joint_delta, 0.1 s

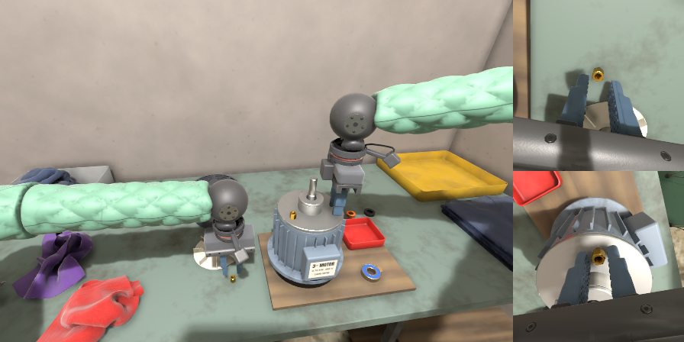R joints -20 113 24 137 106 -76 -12, 505 -367 212, 0 0 -100, -91 41 0, 21. L joints 87 18 -96 117 84 -85 87, 555 -127 47, 0 0 -100, 22 98 0, 23. Torso joints 624. Camera 146 -37 568, 81 -31 -50, -36 -93 0

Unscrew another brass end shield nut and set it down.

R519515476500509516775500 L501500501500501499500500 T499
